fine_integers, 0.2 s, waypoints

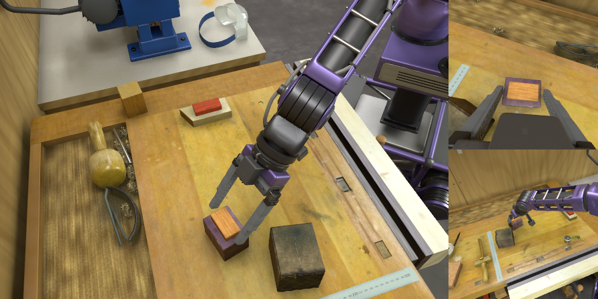R 211 774 68, 29 51 -81, 87 -49 0, 72. Camera 44 1041 649, 33 -54 -78, -88 -47 -5
21138,77400,6760,-23502,-13695,-7646,7204

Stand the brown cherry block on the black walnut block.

21144,77393,6822,-23597,-13504,-7672,7250
